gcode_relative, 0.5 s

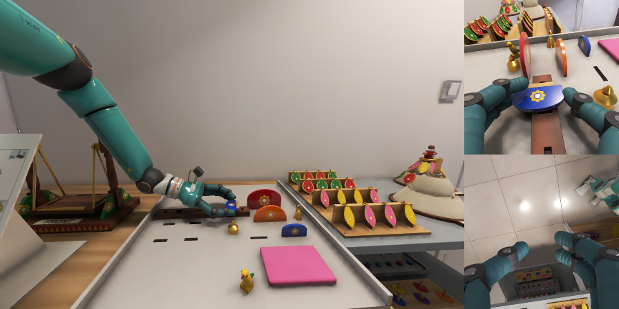R 363 -407 328, 1 1 -100, -65 76 0, 29, tips 0 -24 145, 12 23 146, -12 23 147. L 460 371 49, 70 -63 -33, -70 -70 -15, 46, tips 0 32 145, 12 -23 145, -12 -39 147. Base. Head 46 11. Camera 173 67 284, 68 70 -20, 72 -70 0

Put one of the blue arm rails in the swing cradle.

T1 G91 G1 X0.0 Y0.0 Z0.0 A0.0 B0.0 C0.0 S29.8
T2 G91 G1 X-5.4 Y4.2 Z54.8 A0.0 B0.0 C0.0 S30.6
